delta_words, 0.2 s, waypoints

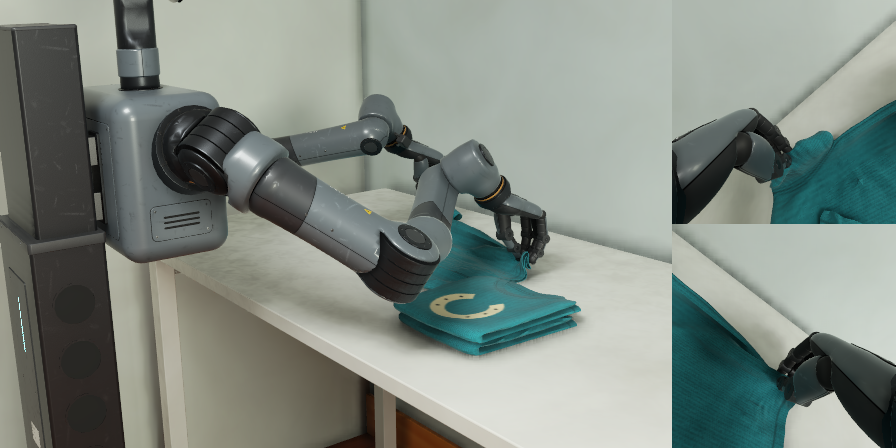R 319 469 1554, 9 99 4, 88 -10 46, 0, tips 18 48 120, 25 61 125, 6 59 124, -13 53 121. L 192 423 1852, 9 99 6, -87 11 -47, 0, tips 17 -46 121, 24 -58 125, 6 -56 124, -13 -51 121. Base. Camera 507, -1 25 97, 100 3 0

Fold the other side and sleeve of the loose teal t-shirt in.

R left 4 up 1 near 1 tipaway 2 tipright 3t504525485i498475489m500488495r500501500 L left 26 up 6 near 13 tipaway 1 tipright 2t505471483i498523489m500511495r500500500 B500500500
